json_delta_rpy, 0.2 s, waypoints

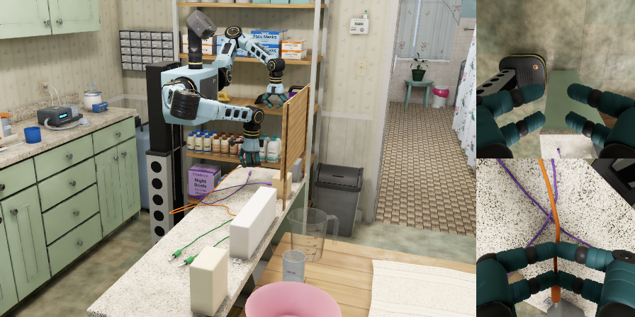R 380 -226 936, -5 -4 -100, -62 79 -1, 0, tips 19 -5 109, 19 6 109, -19 6 108, -19 -6 108. L 328 338 1055, 0 0 -100, 100 0 0, 22, tips 19 19 109, 19 -19 109, -19 -19 109, -19 19 109. Base. Camera 905 -1812 1563, -32 89 -33, 94 34 1

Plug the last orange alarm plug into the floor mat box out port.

{"right": {"position": {"x": 4.6, "y": 66.0, "z": -0.4}, "rotation": {"roll": -1.3, "pitch": 1.7, "yaw": -19.5}, "thumb": {"thumb_x": 0.0, "thumb_y": 14.1, "thumb_z": -14.0}, "index": {"index_x": 0.0, "index_y": -20.9, "index_z": -22.0}, "middle": {"middle_x": 0.0, "middle_y": -19.0, "middle_z": -19.0}, "ring": {"ring_x": 0.0, "ring_y": 18.9, "ring_z": -20.0}}, "left": {"position": {"x": 0.0, "y": 0.2, "z": 0.3}, "rotation": {"roll": -0.1, "pitch": 0.0, "yaw": 0.0}, "thumb": {"thumb_x": 0.0, "thumb_y": 0.2, "thumb_z": 0.1}, "index": {"index_x": 0.0, "index_y": 0.4, "index_z": 0.5}, "middle": {"middle_x": 0.0, "middle_y": 0.4, "middle_z": 0.5}, "ring": {"ring_x": 0.0, "ring_y": 0.6, "ring_z": 0.5}}}
